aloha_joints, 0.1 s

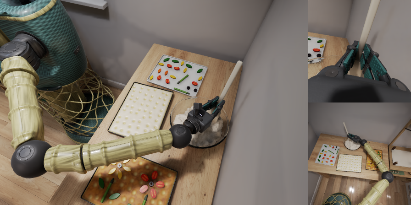R joints 89 54 86 82 -5 -26 89, 980 -248 173, 58 80 -12, 81 -58 5, 16. Torso joints 568. Camera 836 -698 802, -15 54 -83, 98 22 -4
[1.553, 0.945, 1.494, 1.426, -0.085, -0.458, 1.552, 0.14, 0.568]

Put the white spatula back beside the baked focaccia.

[1.558, 1.014, 1.501, 1.488, -0.067, -0.474, 1.543, 0.00, 0.568]
